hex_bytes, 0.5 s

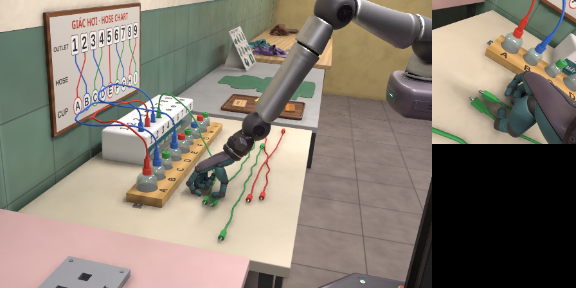R 10 570 1092, -3 97 -22, -99 1 16, 14, tips 17 27 106, 17 68 108, 7 43 74, -10 40 66, -21 39 59. Base. Camera 566, 2 35 94, 100 -6 0

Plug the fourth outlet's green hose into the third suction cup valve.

8157917CA7EF85580BDA6800800800800800800800800800800800800800800800800800800
